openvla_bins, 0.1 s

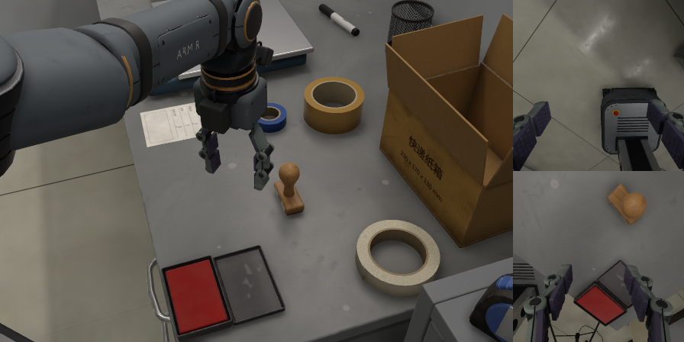R -27 -4 747, 3 71 70, 89 30 -35, 63. L -614 -276 1133, 3 71 70, 89 30 -34, 106. Camera 641, -3 -71 -70

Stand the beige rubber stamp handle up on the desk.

136 125 132 128 128 128 151 128 128 128 128 128 128 255
